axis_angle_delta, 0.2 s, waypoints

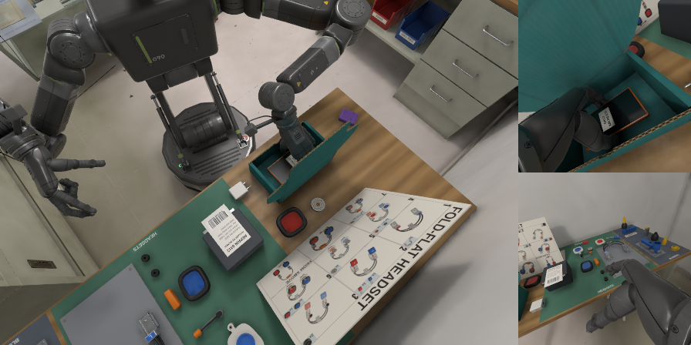R 420 -293 987, 30 64 -71, 91 -42 0, 96, tips 15 -12 123, 24 105 124, 6 106 125, -10 40 66, -22 39 60. L 501 201 821, 0 0 -100, -96 -26 0, 66, tips 16 -10 124, 24 -90 126, 6 -91 125, -10 -43 56, -22 -42 51. Base. Camera 759 -18 1581, -33 13 -94, 42 91 -2

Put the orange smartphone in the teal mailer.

right position: 0.0 0.0 0.0; thumb: 0.0 0.0 0.0; index: -0.1 0.0 0.0; ring: 0.0 0.0 0.0; little: 0.1 -0.1 0.1
left position: 0.0 0.0 0.0; rotation: -0.93 0.26 -0.25 0.1; gripper: 6.7; thumb: 0.0 0.1 0.0; index: 0.0 -0.1 0.0; middle: 0.0 -0.1 0.0; ring: 0.0 0.1 0.0; little: 0.0 0.0 0.0
base: 0.0 0.0 0.0
